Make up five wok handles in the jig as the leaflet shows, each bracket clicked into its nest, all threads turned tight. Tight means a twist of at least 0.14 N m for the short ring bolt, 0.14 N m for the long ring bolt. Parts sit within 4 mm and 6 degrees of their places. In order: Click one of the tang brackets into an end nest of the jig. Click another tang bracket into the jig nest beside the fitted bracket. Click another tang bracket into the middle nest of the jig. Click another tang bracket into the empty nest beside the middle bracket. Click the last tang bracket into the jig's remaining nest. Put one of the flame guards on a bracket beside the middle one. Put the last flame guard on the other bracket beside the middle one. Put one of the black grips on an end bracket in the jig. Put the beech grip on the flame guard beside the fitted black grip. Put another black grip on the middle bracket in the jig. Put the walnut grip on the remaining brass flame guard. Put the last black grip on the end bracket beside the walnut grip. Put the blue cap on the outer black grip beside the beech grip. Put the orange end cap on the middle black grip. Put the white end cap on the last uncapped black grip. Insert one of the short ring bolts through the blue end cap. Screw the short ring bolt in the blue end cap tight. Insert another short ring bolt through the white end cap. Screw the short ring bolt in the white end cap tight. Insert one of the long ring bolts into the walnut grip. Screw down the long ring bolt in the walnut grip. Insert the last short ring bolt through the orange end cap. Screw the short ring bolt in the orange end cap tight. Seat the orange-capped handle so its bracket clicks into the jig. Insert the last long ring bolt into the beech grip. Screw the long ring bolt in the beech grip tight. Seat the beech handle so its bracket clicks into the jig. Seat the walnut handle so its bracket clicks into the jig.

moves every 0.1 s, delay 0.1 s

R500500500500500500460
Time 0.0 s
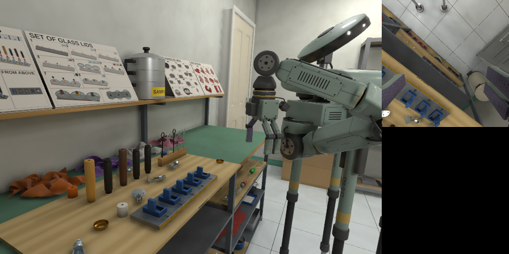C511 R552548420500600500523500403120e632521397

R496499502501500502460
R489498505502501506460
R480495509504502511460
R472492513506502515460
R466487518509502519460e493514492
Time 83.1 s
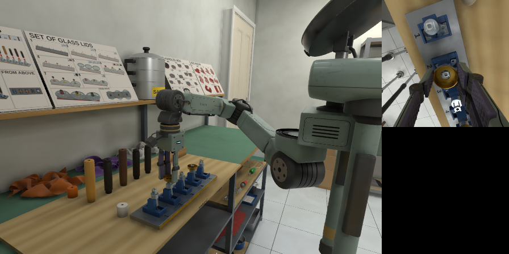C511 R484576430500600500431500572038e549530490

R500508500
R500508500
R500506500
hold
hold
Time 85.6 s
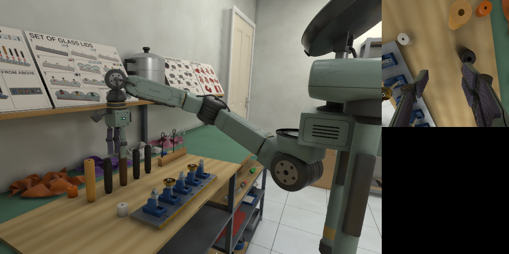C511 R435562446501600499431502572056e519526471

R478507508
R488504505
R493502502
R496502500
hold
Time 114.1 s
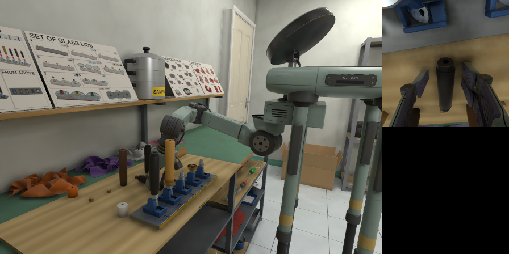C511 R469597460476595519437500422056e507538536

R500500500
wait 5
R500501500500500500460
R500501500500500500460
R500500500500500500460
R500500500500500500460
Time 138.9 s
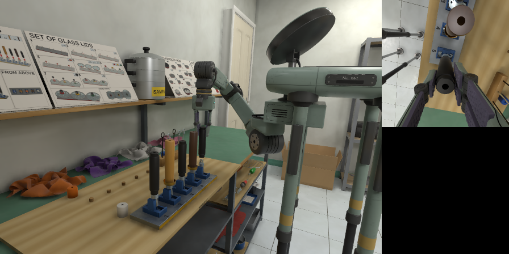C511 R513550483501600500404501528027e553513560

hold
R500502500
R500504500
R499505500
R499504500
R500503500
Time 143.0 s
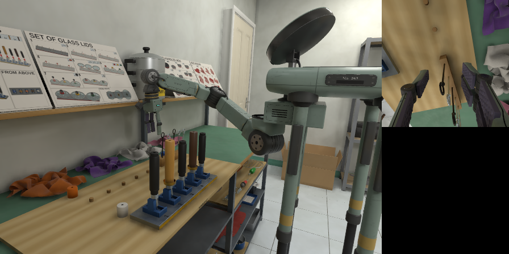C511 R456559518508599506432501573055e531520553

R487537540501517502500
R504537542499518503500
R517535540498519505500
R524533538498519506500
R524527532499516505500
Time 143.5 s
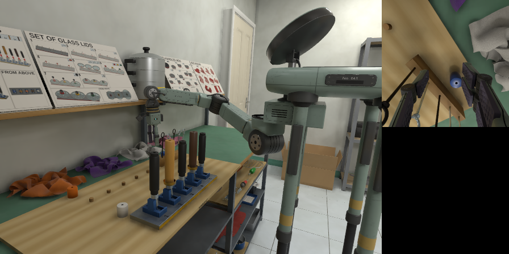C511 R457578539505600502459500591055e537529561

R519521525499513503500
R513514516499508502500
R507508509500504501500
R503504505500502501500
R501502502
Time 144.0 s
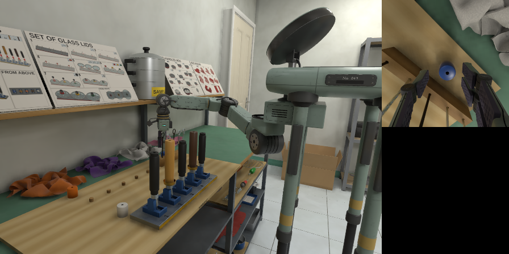C511 R464586549500600500475500597055e552534570

R501501501500501500500
hold
hold
R501512501
R502524502
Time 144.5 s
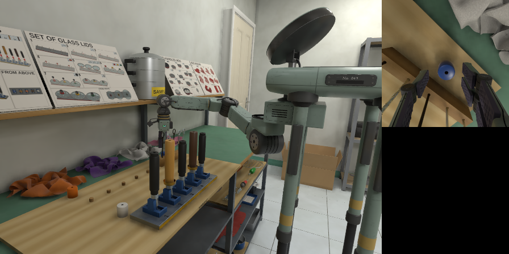C511 R465588550500600500477500597055e553535570

R502527502
R501522501
R501513500
hold
hold
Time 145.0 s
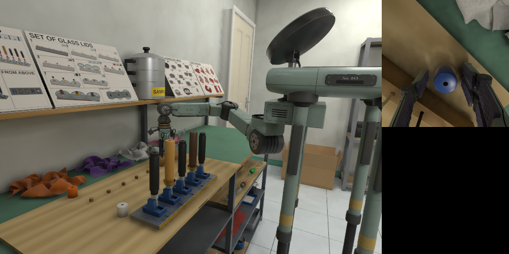C511 R465598551500600500477500597055e553539572

hold
R500500500500500500460
R500500500500500500460
R500500500500500500460
R500500500500500500460
R500500500500500500460
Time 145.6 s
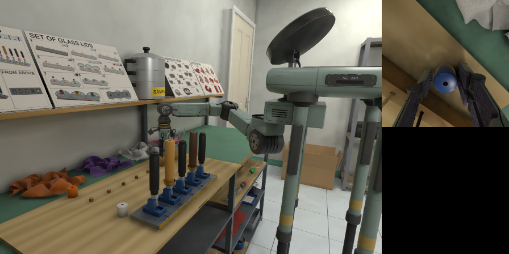C511 R466598551500600500477500597039e554539572

R500500500500500500465
hold
hold
hold
hold
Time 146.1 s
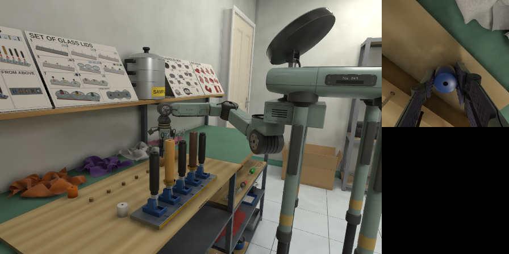C511 R466598551500600500477500597034e554539572

R500492499500499500500
R499478498500498500500
R496463493500493500500
R493454486500484500500
R490450480500478500500
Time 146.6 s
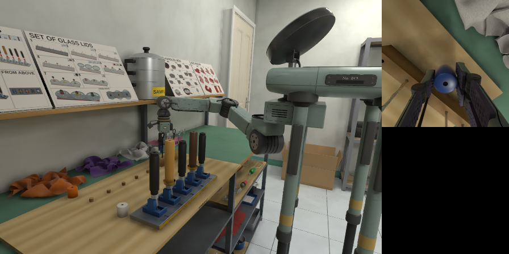C511 R464586548499600500468500595034e553535570

R489449478499475500500
R489449477499474500500
R489450476500474501500
R490453472500475501500
R492457466500477500500
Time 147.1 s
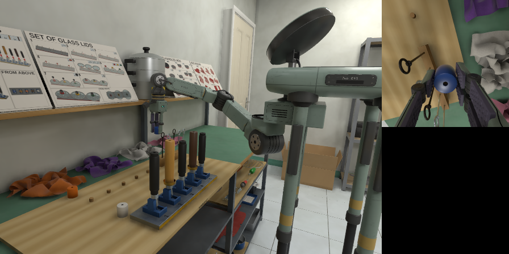C511 R458558536499600499428500569034e543524562

R494462459500479500500
R498471452501483499500
R501481449501487499500
R504488445501491500500
R506493443501493500500
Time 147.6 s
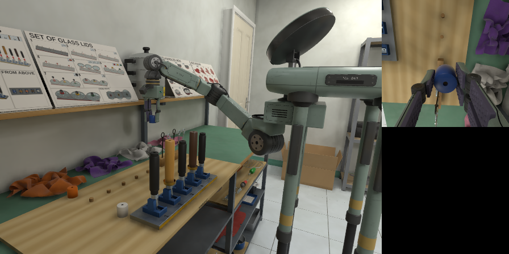C511 R457542511500600500409500542034e532516550

R507495443501494499500
R507497444500495499500
R507498443500495500500
R507497444501495500500
R507497444501496499500
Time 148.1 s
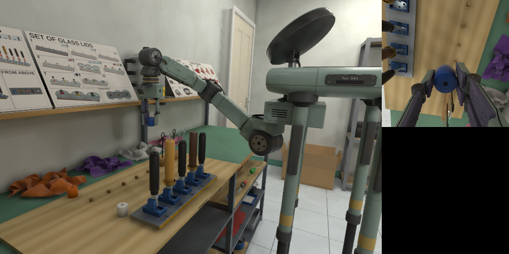C511 R460540479500600502405500532034e522511538

R507497443500495500500e480498467
R508498442500494500500e475506465
R509499444500494500500e477506463
R510501444500493500500
R513502444499492501500
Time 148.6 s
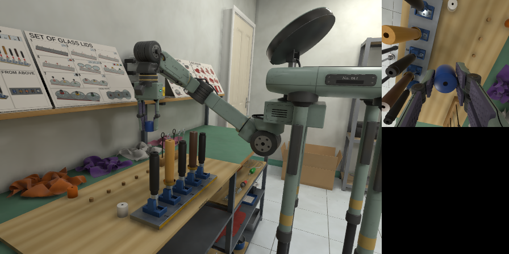C511 R464539448501600504402500522034e510511518

R515503445498492501500
R515504447498492500500
R515505449497491500500
R513506459497492500500
R509507473498495500500
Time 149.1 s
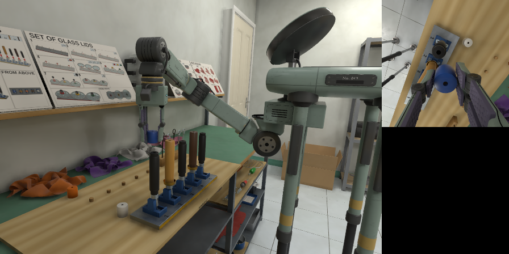C511 R472541419500600502400500506034e505511498

R505508484
R502506494499499500500
R500504499
hold
R500502500
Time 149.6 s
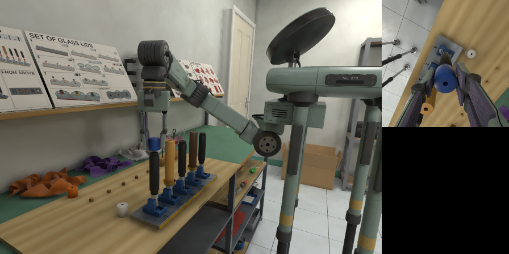C511 R474544413500600500400500502034e503513493

R500501500
hold
hold
hold
R502506500500500506500e498504506
R504511500500500511500e497507511
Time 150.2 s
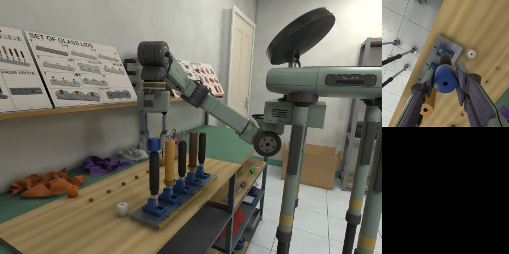C511 R474544413499600500400499503034e503513493

R505510500500500513500e499503512
R504506500500500512500e499502508
R500502500501500508500e498504503
R495501500501500501500
R494501500503500494500
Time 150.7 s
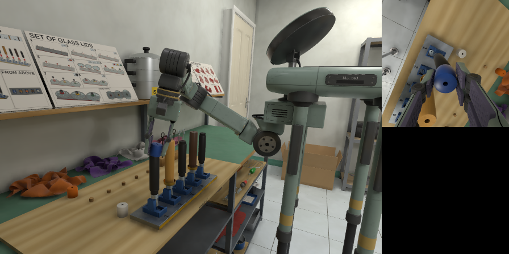C511 R475548413480598501402480502034e502515498

R496501501504500489500
R498501500498500488500
R499502499491500489500
R500502500495500493500
R501502500502500497500
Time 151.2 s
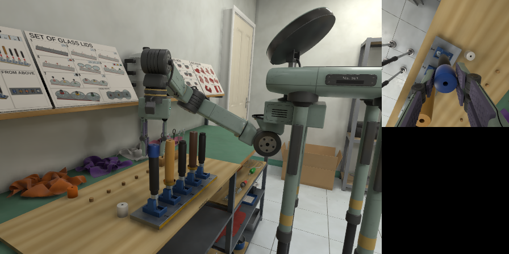C511 R473549413498600496400499503034e500519495

R502501499504500500500
hold
hold
hold
hold
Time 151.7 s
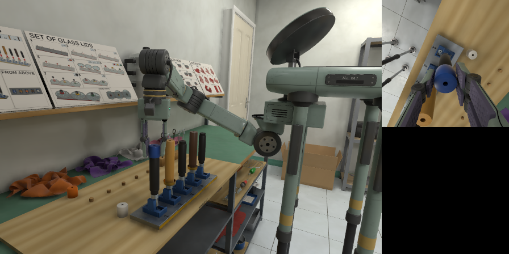C511 R474549413499600500400499503034e499519494

R500506500
R500511500
R500511500
R500507500
R500504500
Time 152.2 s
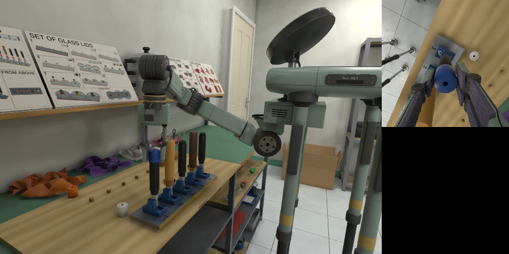C511 R474553413499600500400499503034e499521495

hold
hold
R500501500500500499522
hold
R500500500500500500500
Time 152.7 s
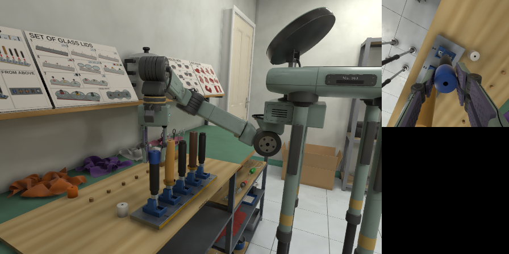C511 R474554413500600500400500503040e498522495

hold
hold
R500500500
R500492500
R500477500
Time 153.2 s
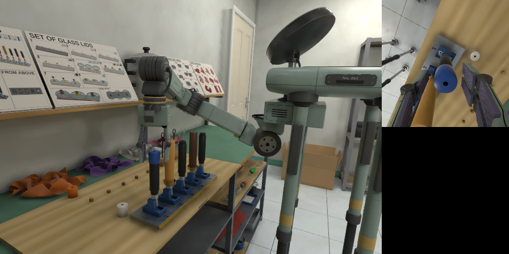C511 R474553413500600500400500503056e499521495

R496469501501492500500
R490471504502478500500
R482477507503466501500
R475483509504460502500e504492488
R467490510506462504500e506489487
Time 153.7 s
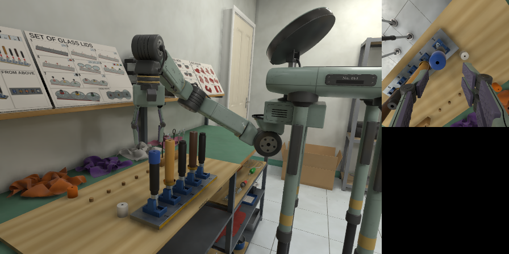C511 R468539415499600503406500466056e501517489

R454493512508465506500e506491484
R445496513509470508500
R441499513509476509500
R441503513508481510500
R442507513507484511500
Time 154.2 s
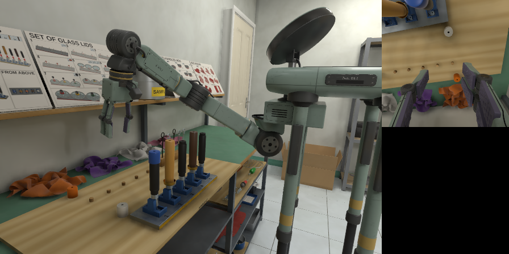C511 R441537422484598513439501421056e503514480

R444515515506484511500
R448525516504483511500
R455536516503484509500
R465545516502485507500
R474551515501485506500
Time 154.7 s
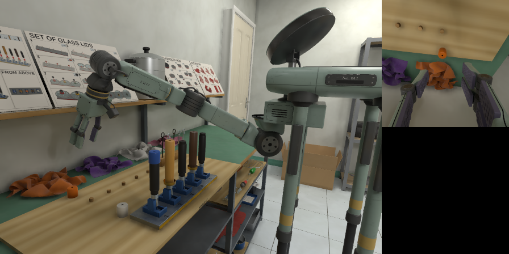C511 R415549431464592514466501406056e499521480

R481554516500485504500
R485555515500486503500
R487552513500488503500
R489544511500490502500
R492531508499492501500
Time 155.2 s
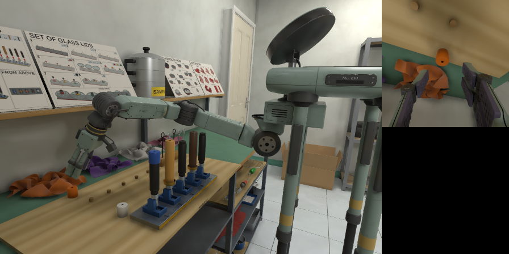C511 R405578439456589505490501400056e494534500

R495519505499495501500
R498510503
R499504501500499500500
R499502500
R500501500
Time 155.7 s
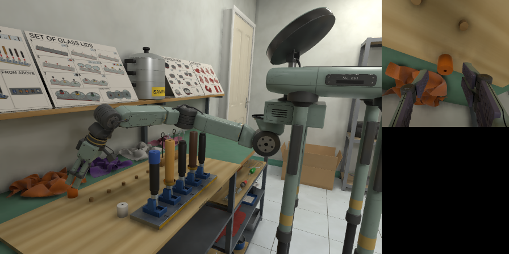C511 R403585441454589501497500400056e494539505

hold
hold
hold
R494511500
R489522501
R488525501
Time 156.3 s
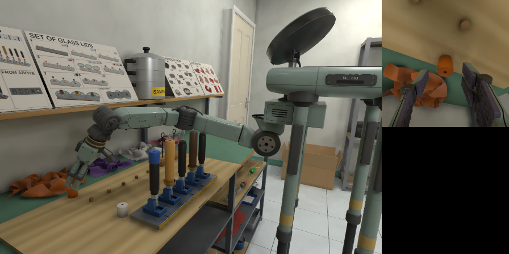C511 R401589441455589501497500400056e493540504

R490520501
R495511500
hold
hold
hold
R499500500500500500460
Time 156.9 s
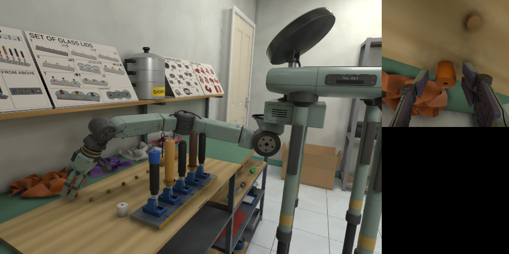C511 R398596441455589501497500400056e492545502

R499500500500500500460
R500500500500500500460
R501500500500500500460
R500500500500500500460
hold
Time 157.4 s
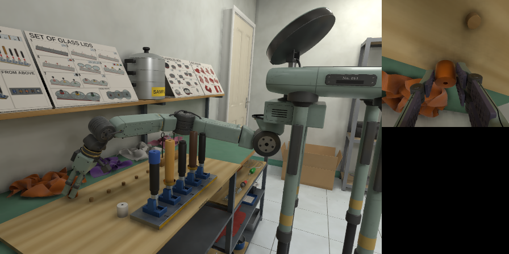C511 R398596441455589501497500400035e492545502

hold
hold
R501497500
R503484500
R508470501500499500500
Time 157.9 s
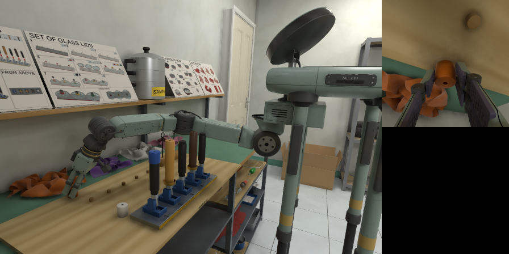C511 R398596441455589501497500400034e492545502

R523463502500498500500
R537461503500497500500
R544462504500497499500
R546461505500497499500e515478528
R546463505500496499500e515481525
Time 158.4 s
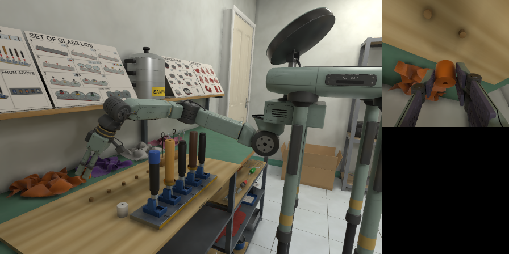C511 R413576442454589499501500400034e498533513

R548463504500496498500e512490522
R548463504500497498500e511493519
R549466505501497499500e513488518
R552469505501496499500
R554472505500496499500
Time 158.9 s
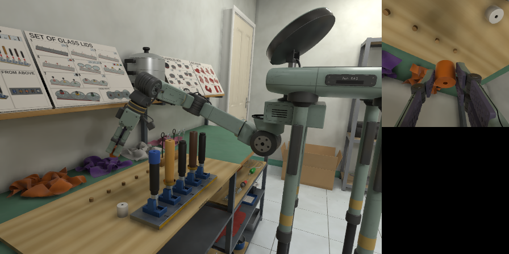C511 R438556444454589496508500400034e505525525

R555478505500496499500
R557482505500495499500
R557485505500496498500
R557487505500496498500
R557489505501496499500
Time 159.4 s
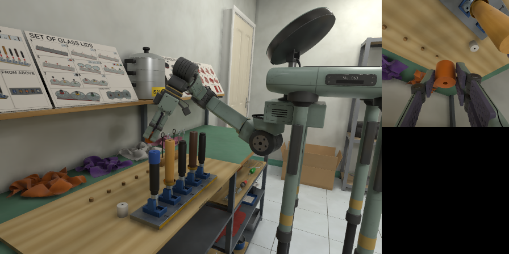C511 R472543447454589492517500402034e517517537

R553491505501496499500e510496509
R540495503500497499500
R526500502500498498500
R512504501
R504504500
